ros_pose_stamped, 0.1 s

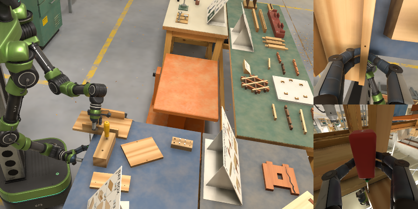R 366 -296 602, 98 -11 15, 11 99 -2, 35, tips 0 -27 145, 12 25 146, -12 25 145. L 410 -320 834, 6 10 -99, -45 -89 -12, 9, tips 0 11 143, 12 -15 146, -12 -15 146. Base. Camera 213 -1619 2108, 30 71 -64, 95 -31 9
right_pose: {position: {x: 0.3660, y: -0.2962, z: 0.6022}, orientation: {x: 0.030, y: 0.650, z: -0.048, w: 0.758}}
right_gripper: {position: 0.0352}
right_thumb: {thumb_x: 0.0000, thumb_y: -0.0272, thumb_z: 0.1447}
right_index: {index_x: 0.0115, index_y: 0.0254, index_z: 0.1462}
right_middle: {middle_x: -0.0115, middle_y: 0.0249, middle_z: 0.1454}
left_pose: {position: {x: 0.4103, y: -0.3203, z: 0.8344}, orientation: {x: -0.971, y: 0.231, z: -0.020, w: 0.055}}
left_gripper: {position: 0.0088}
left_thumb: {thumb_x: 0.0000, thumb_y: 0.0111, thumb_z: 0.1426}
left_index: {index_x: 0.0115, index_y: -0.0147, index_z: 0.1460}
left_middle: {middle_x: -0.0115, middle_y: -0.0149, middle_z: 0.1461}
base: {forward: 0.0000, left: 0.0000, turn_left: 0.000}

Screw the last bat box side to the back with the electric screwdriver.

right_pose: {position: {x: 0.3672, y: -0.2963, z: 0.6067}, orientation: {x: 0.030, y: 0.650, z: -0.048, w: 0.758}}
right_gripper: {position: 0.0205}
right_thumb: {thumb_x: 0.0000, thumb_y: 0.0067, thumb_z: 0.1297}
right_index: {index_x: 0.0115, index_y: -0.0017, index_z: 0.1368}
right_middle: {middle_x: -0.0115, middle_y: -0.0028, middle_z: 0.1338}
left_pose: {position: {x: 0.4101, y: -0.3187, z: 0.8217}, orientation: {x: -0.971, y: 0.231, z: -0.015, w: 0.057}}
left_gripper: {position: 0.0000}
left_thumb: {thumb_x: 0.0000, thumb_y: -0.0168, thumb_z: 0.1258}
left_index: {index_x: 0.0115, index_y: 0.0120, index_z: 0.1333}
left_middle: {middle_x: -0.0115, middle_y: 0.0130, middle_z: 0.1327}
